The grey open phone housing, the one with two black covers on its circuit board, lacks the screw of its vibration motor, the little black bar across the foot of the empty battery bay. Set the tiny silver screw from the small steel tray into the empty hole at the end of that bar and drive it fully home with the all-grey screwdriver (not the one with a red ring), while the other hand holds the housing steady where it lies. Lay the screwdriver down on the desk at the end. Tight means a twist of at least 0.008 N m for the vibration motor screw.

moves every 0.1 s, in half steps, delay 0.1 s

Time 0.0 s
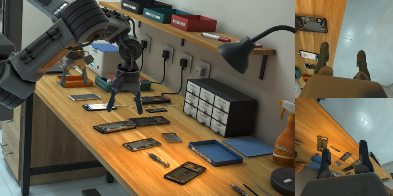C519 R496625579502600506400502500072e470554525 L448635666507600498412505452072e391550670

hold
B505500502
B517499506
B532499511
B545499516
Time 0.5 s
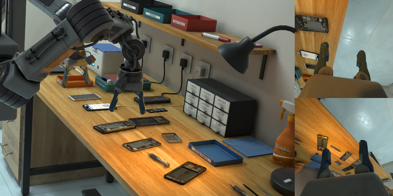C519 R502625584502600506400502498072e477554530 L452636670507600498413505451072e396550673

B552499519
B553499519
B547499516
B536499513
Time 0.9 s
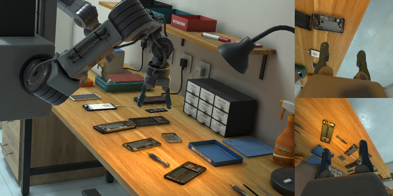C519 R522625601502600506400502493072e499554545 L468635685508600498416506446072e410550684

B520499508
hold
hold
hold
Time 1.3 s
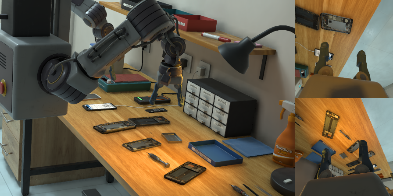C519 R525625605501600506400502491072e504554549 L470636687507600498417505445072e414550687

hold
hold
hold
R500502500503494497500 L505502493499500499500
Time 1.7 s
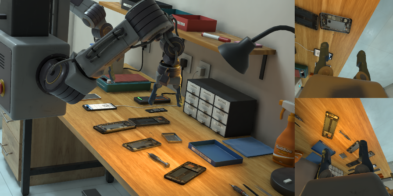C519 R525625605501600506400502491072e504554549 L470636688508600498417505445072e413550686

R503502503507488496496 L512504487496500498497
R505504506513474494500 L524510473492500497500
R508506506520460490492 L538514458488498492494
R511506509528446486500 L553520442484498491500
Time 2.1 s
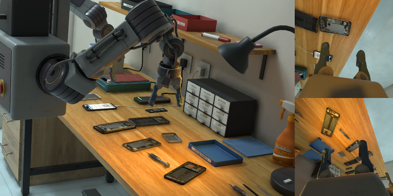C519 R526626606503599513402506480065e505555546 L474637684509599495417505444066e416551687

R511508509534436484495 L564524430480498486496
R511508512539428481500 L573528419477498486500
R512510513541424480495 L577530415475496484496
R510508515541424480500 L580530413473496484500
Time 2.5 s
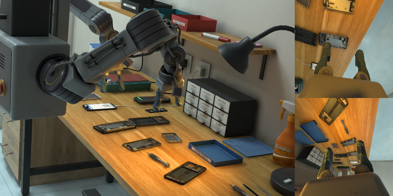C519 R528627608504594534418522447056e506560535 L485641672516597484418504443058e423556688

R509508513541424480495 L580530410473496484497
R509508513542422478500 L580530410473498481500
R509510510542422478495 L582530408473498481496
R509510510542422478500 L582530411474496483500
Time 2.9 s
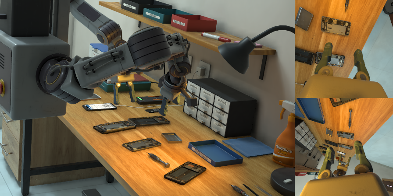C519 R529628610495584554451545425046e508568526 L498646658525592470419502441051e433564688

R509510510542422478495 L579530414474496483497
R509508510541422480500 L573536419477496486500
R508508509541424480496 L566540427480498486500
R507508507541424480500 L555548438485498489500
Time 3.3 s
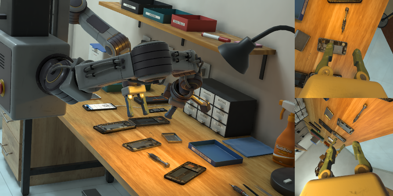C519 R531630612474570567496568427038e510574525 L511653643532585458420500439048e443574686

R507508507541426480497 L542554451489498491496
R505508506538432482500 L530554465
R504508504532440485500 L521550476
R504508502525456489500 L514538485
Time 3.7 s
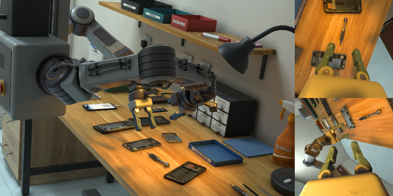C519 R532631613457561567525579444035e514577530 L516660637535582455421500439044e449582683

R504506502517470492500 L508528491
R501502501510484496500 L503516495
hold
hold
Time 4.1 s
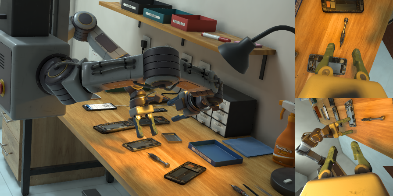C519 R532632613450557565535582455035e516578533 L517664636535582455421500439044e450585682

R500500500
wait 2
L504506496500500500497
L509516492499500501493
L519532483
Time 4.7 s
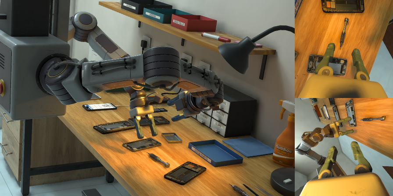C519 R532632613450557565535582455035e516578533 L517665635535582455421500439038e451586681

L527546476500498500495
L531556472
L529558472
L523550477
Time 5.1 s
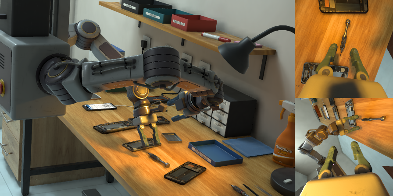C519 R532632613450557565535582455035e516578533 L522673631535582455421500438033e455593676

L515538484
L509522492
hold
hold
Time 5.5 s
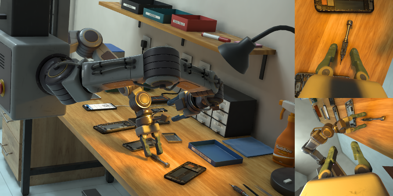C519 R532632613450557565535582455035e516578533 L524678629535582455421500438033e457598673

L500502500
hold
hold
hold
hold
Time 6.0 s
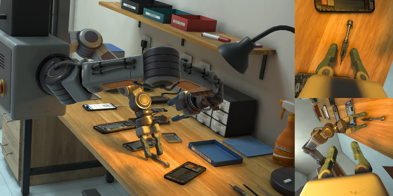C519 R532632613450557565535582455035e516578533 L524678629536582455421500438033e457598673

L500504500
L500508500
L500510500
L500512500
L500512500
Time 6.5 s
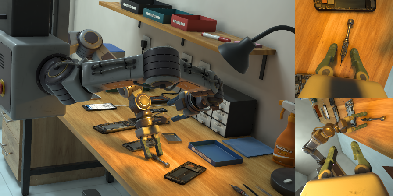C519 R532632613450557565535582455035e516578533 L524679629535582455421500438033e457599672

L500500500
L500500500500500500497
L500500500500500500508
hold
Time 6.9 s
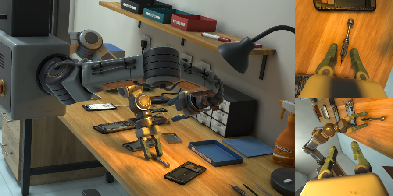C519 R532632613450557565535582455035e516578533 L524679629535582455421500438030e457599672

hold
hold
L500500500500500500469
hold
L501498499
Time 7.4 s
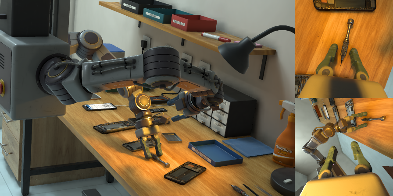C519 R532632613450557565535582455035e516578533 L524679629536582455421500438031e457599672

hold
hold
hold
hold
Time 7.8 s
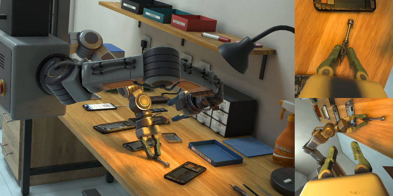C519 R532632613450557565535582455035e516578533 L524679629535582455421500438013e457599672

hold
hold
hold
R500504503 L500494500
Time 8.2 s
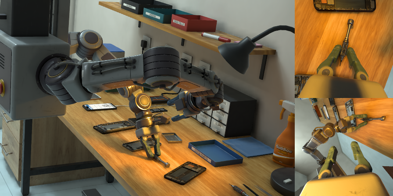C519 R532632613450557565535582455035e516578533 L524679629536582455421500438013e457599672

R498510504 L499488501497498497500
R497518508 L497474503492498494500
R495524512500500500497 L496460504485500489500
R495530515 L491446505476500482500
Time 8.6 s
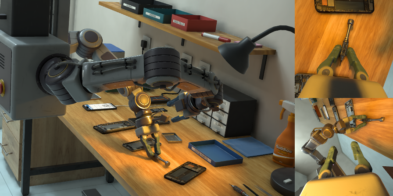C519 R532633614450557565535582455035e517579534 L524677629538580453422500437013e456597675

R495534518500498500500 L490436506465500472500
R495534518 L487428509457500466500
R493534517499498499500 L485426510451500463500
R495526512 L485428510454500463500
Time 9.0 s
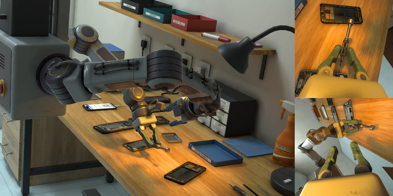C519 R531639617449557565535582455032e518581537 L522666630548564440422500438013e448598688

R495520510 L485436510457500466500
R495516510 L488450508465500472500
R492514512 L491466508474500480500
R485520522 L496480504
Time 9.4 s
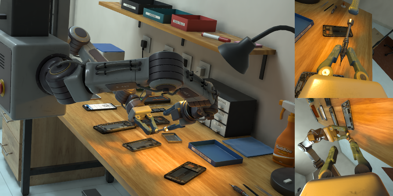C519 R530642618449558564536582455032e519582539 L520656632557540428422500437013e441603695

R477526528
R471532537
R468536539500500500497
R467536541
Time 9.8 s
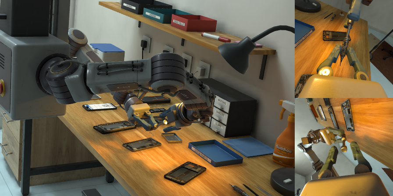C519 R526647623449558564536582455032e521584543 L519655632559534427422500437013e440604696

R469534538
R476528530
R482520522
R489512512
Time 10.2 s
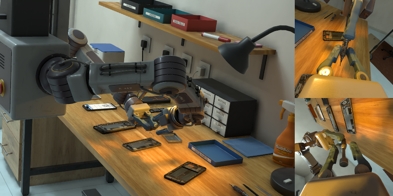C519 R521652629449558564536582455029e522586547 L519655632559534427422500437013e440604696

hold
R499502501
hold
hold
R500500500500500500471
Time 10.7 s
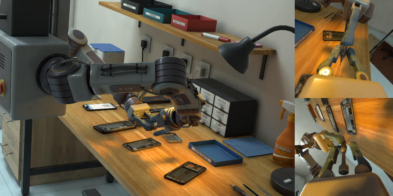C519 R521653630449558564536582455029e522587548 L519655632559534427422500437013e440604696

hold
hold
hold
hold
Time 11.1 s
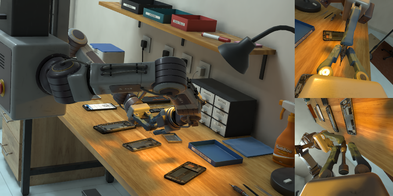C519 R521653630449558564536582455014e522587548 L519655632559534427422500437013e440604696

hold
hold
hold
hold
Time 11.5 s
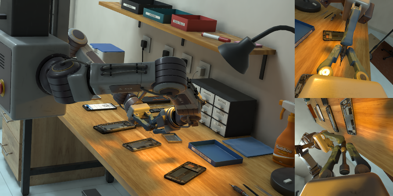C519 R521653630449558564536582455012e522587548 L519655632558534427422499438013e440604696

hold
hold
hold
B500502505
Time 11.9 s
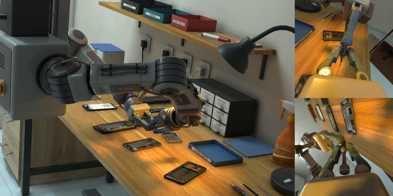C519 R521653630449558564536582455012e522587548 L519655632559534427422499437013e440604696

B502508518
R500500503 L497500503 B504515535
B505522550
B505525559
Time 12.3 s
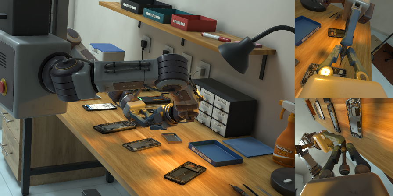C519 R513653649442558557541582460012e524587564 L512655651567534434430500429013e428604703

B505525560
B504523553
B503517540
B502509522
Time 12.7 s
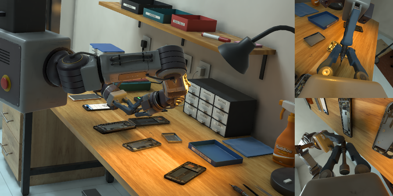C519 R501653670434557549546582466012e524587590 L499655671575534444440500420013e407604712

hold
hold
hold
hold
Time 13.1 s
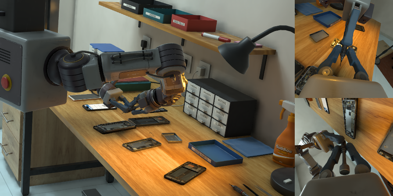C519 R501653670434558548546582466012e524587591 L499655672576534445441500419013e406604713

hold
hold
hold
R500500500 L500500500500500500517
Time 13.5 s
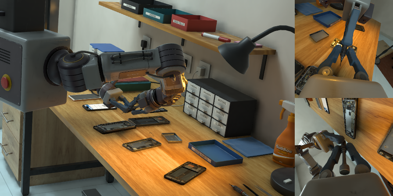C519 R501653670434558548546582466012e524587591 L499655672576534445441500419013e406604713

hold
hold
hold
hold
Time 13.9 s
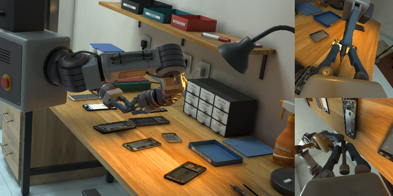C519 R501653670434558548546582466012e524587591 L499655672576534445441499419030e406604713

hold
L497500504
R504498498 L488498508
R506494495 L477498516
R512490492 L462500523
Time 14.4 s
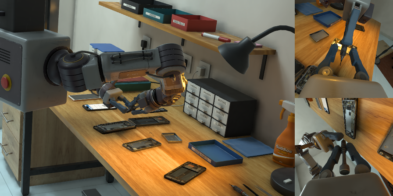C519 R501653670434558548546582466012e524587591 L497655673576534445441500419030e404603714

R516488492498500496500 L454508525501500502492
R524488490495500494500 L453518519503498505500
R533490495488500486500 L469532504506494513482
R542496499480500474500 L491544487513488522500
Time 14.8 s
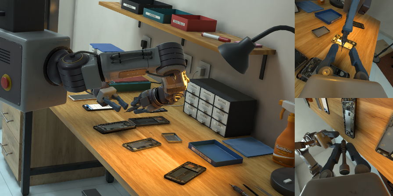C519 R504651669436560548548580465012e523584590 L491656677576536446442499418022e399602716

R550504506472498462500 L513550471520484530489
R558512514465500453500 L528546466523480538500
R563516518460500446500 L531536469524480535493
R564516522457500441500 L526526476519484529500
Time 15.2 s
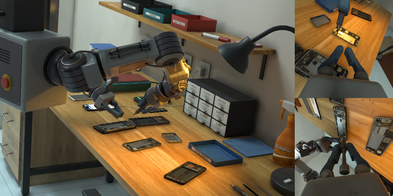C519 R512652670449578537563563454012e518576600 L493664672573553457450498414002e407598712

R567514523456500439500 L517516485514488520500
R567514523458500438500
R567516523461500444500
R564518522467500452500
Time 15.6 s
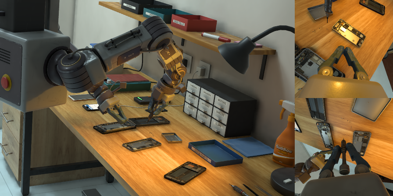C519 R524655673481597513578523442012e508572617 L495667670569564466456500410000e412596709

R564520522474500461500
R562524521482500473500
R558526518489500483500
R550526515
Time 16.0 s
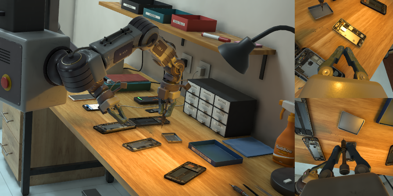C519 R533658676497600501580503441012e501579628 L495667670569564466456500410000e412596709

R539524512
R529518508
R518512505
R511506504
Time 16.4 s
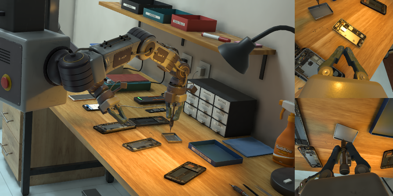C519 R539662678499600500580500441012e502586630 L495667670569564466456500410000e412596709

hold
hold
R500500500
hold
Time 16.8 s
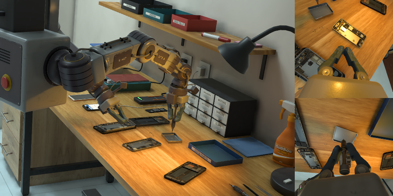C519 R540662678499600500580500441012e502587630 L495667670569564466456500410000e412596709

R500502500
R503508501
R505514502
R505516502
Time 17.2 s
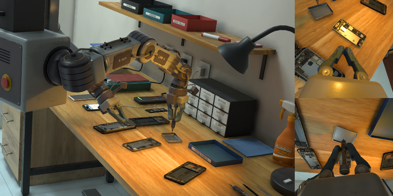C519 R541663678499600500580500441012e502588631 L495667670569564466456500410000e412596709

R505516502
R503512501
hold
hold
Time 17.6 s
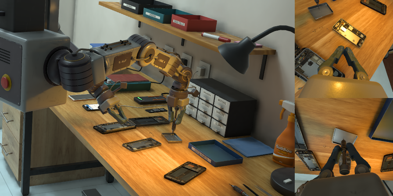C519 R541665679499600500580500441012e502590631 L495667670569564466456500410000e412596709

hold
hold
R500502500
R500504500
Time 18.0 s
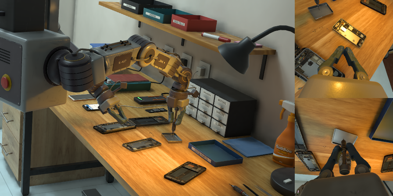C519 R541665679499600500580500441012e502590631 L495667670569564466456500410000e412596709

R500506500
hold
R500504500
R500504500
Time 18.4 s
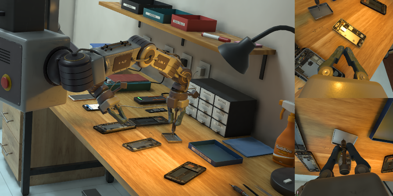C519 R541666679499600500580500441012e502591631 L496667670569564466456500410000e412596709

hold
hold
R500498500
R499490498
R494478492
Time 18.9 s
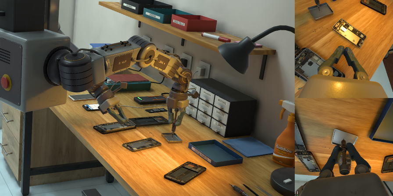C519 R541666678499600500580500441012e502591631 L495667670569564466456500410000e412596709

R487470482
R473470460
R455476437 L502500499
R437484418500498500500 L508504494
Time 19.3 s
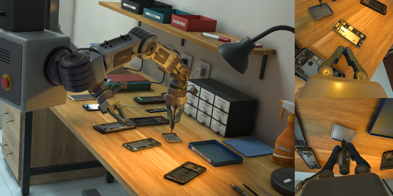C519 R538662673500600500580500440012e503580627 L496667670569564466456500410000e412596709

R421492405 L519508488
R408498405 L536514482
R397502410e504436436 L554518473500498500500
R396504420e500450446 L566524467
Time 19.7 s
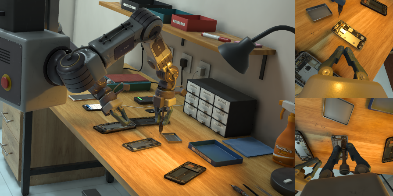C519 R524661659501600501581500441012e504565615 L500669667569564466456500410000e417598706

R398506430e499462458 L573530463
R413508438 L570534465500498500500
R430510450 L561534470
R451510464 L547534477
